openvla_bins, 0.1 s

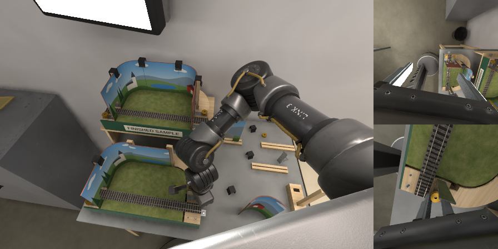R 41 268 666, 0 62 79, -43 -71 56, 22. L -456 89 275, 1 61 79, 36 -74 57, 110. Base. Head -14 52. Camera 770, 0 -62 -79

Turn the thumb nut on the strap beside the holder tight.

128 128 128 128 154 162 1 128 128 128 128 128 128 255 128 128 128 128 128
